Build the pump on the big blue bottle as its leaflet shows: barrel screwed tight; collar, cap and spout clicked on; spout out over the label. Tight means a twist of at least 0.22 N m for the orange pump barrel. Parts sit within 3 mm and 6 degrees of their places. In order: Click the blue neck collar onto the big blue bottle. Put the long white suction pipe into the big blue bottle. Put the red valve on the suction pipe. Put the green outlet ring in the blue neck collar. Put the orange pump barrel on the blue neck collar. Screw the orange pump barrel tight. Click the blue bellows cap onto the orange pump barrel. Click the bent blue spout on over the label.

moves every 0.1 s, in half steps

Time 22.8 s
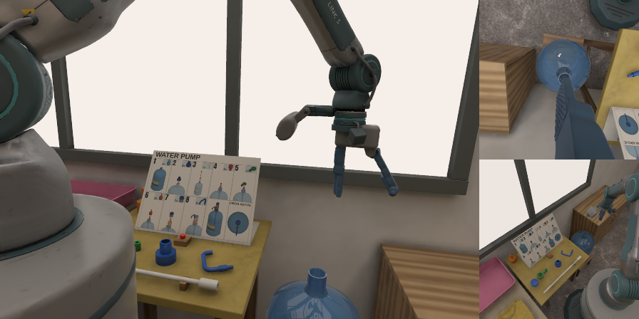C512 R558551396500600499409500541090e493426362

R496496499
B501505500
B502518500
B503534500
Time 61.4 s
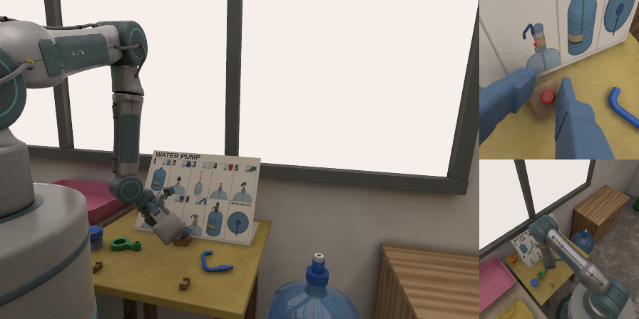C512 R461608460558572539557500418030e424466436

R501504503
hold
hold
R500498500500500500483
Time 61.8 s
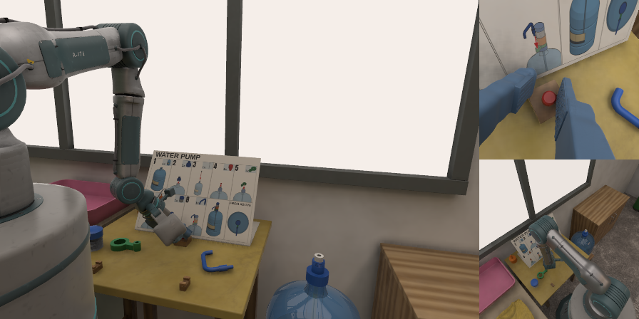C512 R461608460558572539557500418030e424467436

hold
R499498497
hold
hold
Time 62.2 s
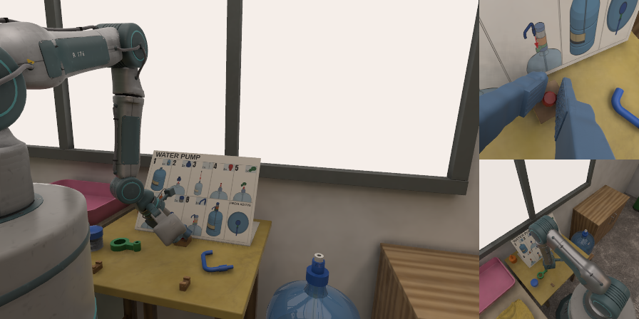C512 R461608460558572539557500418016e424467436

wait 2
R501492498
R501484498
R501470498
R506458496
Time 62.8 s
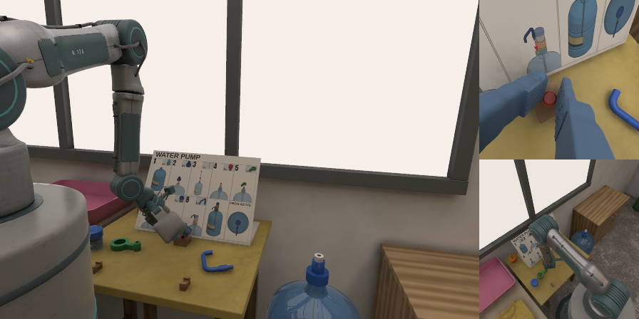C512 R461606460558572539557500418016e424464436

R526446486500504500500
R553440476502508501500
R580444462502516501500
R600456454500524500500
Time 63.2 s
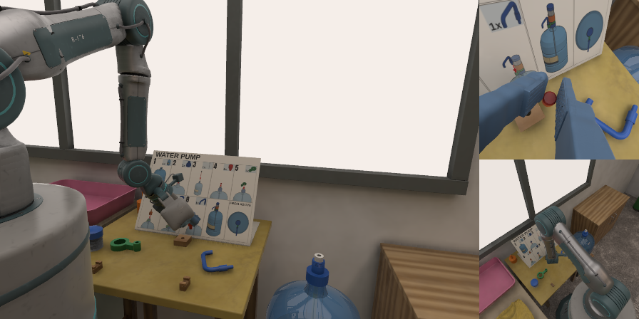C512 R471595456559572537552500415016e432453429

R610468449500530500500
R613474445500534500500
R613478445500536500500
R613484445499536497500
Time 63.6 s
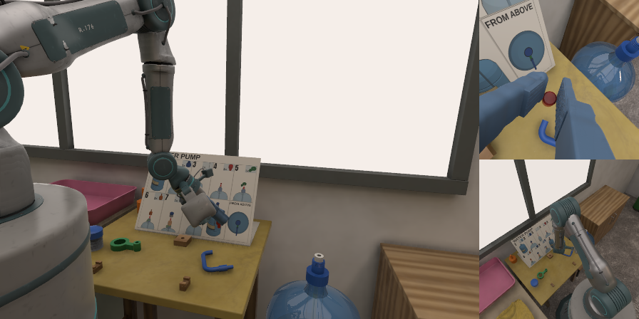C512 R495589445566572522531501405016e447448420

R613486445499536497500
R612488445500536500500
R611490447500536500500
R611492447500534500500
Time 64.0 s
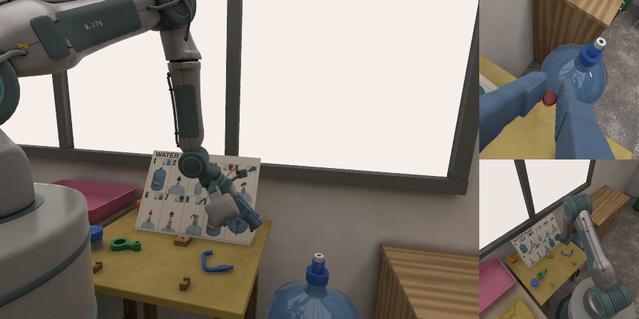C512 R519587434569572504506500400016e459448412

R611492447501534498500
R609494446501534498500
R608498448498532499500
R606502449500528500500
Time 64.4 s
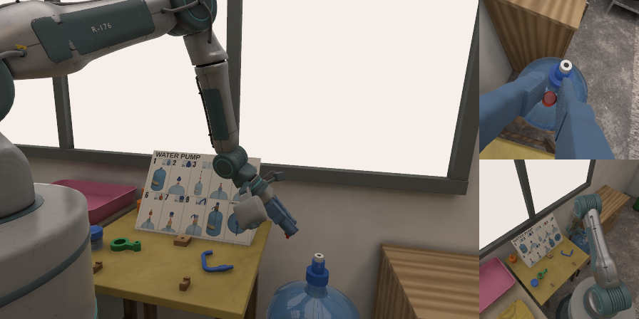C512 R543587423568572487481500402016e471453405

R591510455501520498500
R571514465501510498500
R543516479499504497500
R518516489
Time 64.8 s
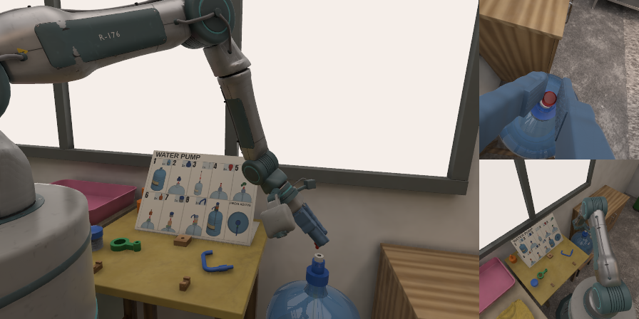C512 R559590416566572480471500404016e480460400

R503510499
hold
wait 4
R496496499
R494496500
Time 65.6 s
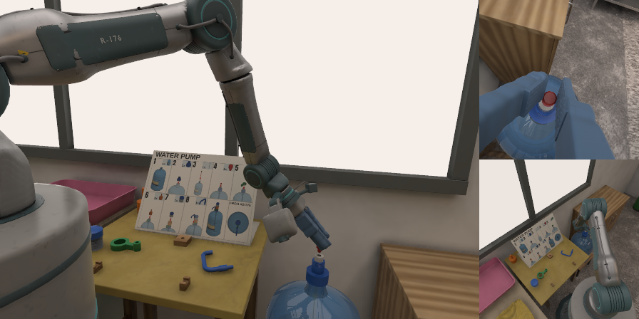C512 R560592416567572480472500404016e480461400

hold
hold
hold
R499498497
R499500497501500503500
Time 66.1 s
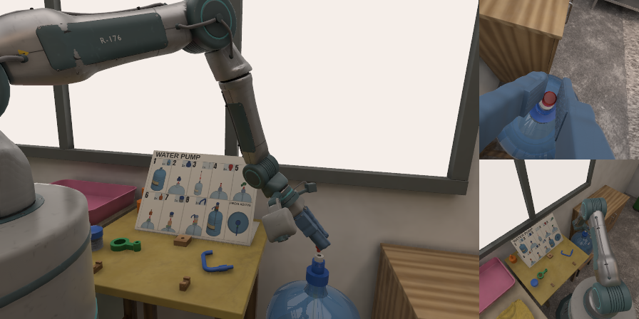C512 R559592416567572480472500404016e480461400

R501502498503500503500
R501502498503500503500
R499504497501500503500
R499504497501500503500
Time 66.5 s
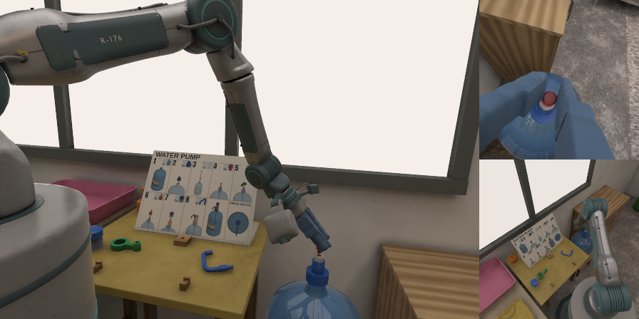C512 R560593416565574481472500404016e481462400

R498506499
R498508499
R496510499
R496508499
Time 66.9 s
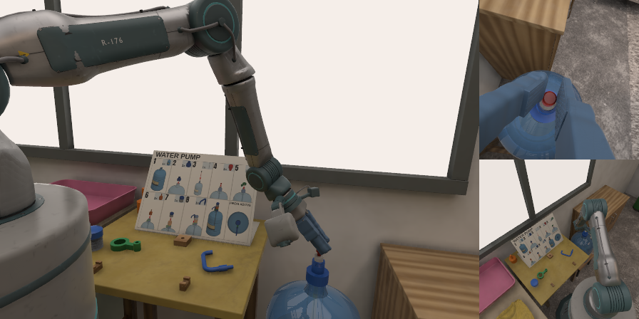C512 R560595416564574481471501404016e481463400

R496508499
R498508499
R499508497
hold
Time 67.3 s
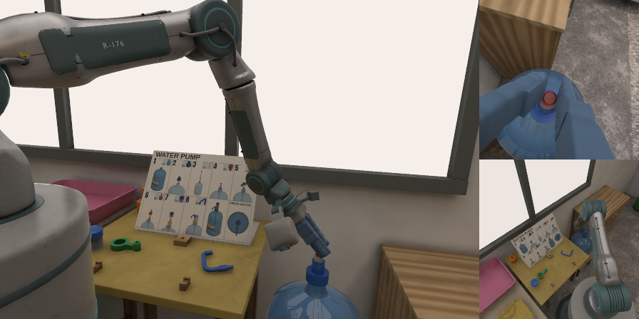C512 R560598416564574481472500404016e482465400

hold
R496500499
hold
hold
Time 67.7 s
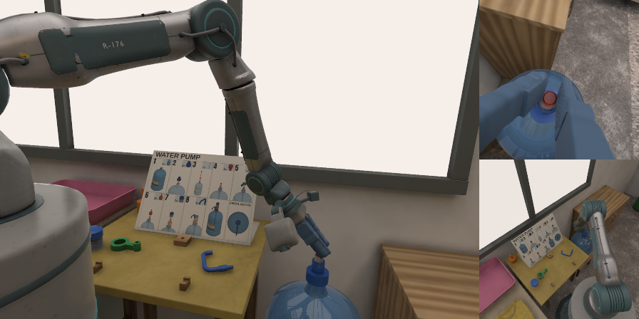C512 R560598416565574481472501404016e482465400

hold
R498496499
hold
hold
hold
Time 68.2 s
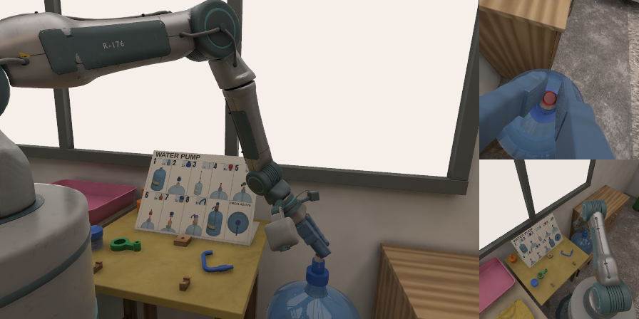C512 R560598416564574481472500404016e482465400

R496496499501500498511
hold
R496498499500500500500
hold
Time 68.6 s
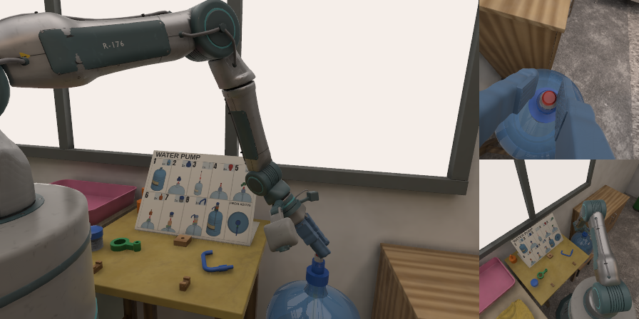C512 R560598416565574481472501404027e482465400

R499496497
R497498495
R496498494
R496498494
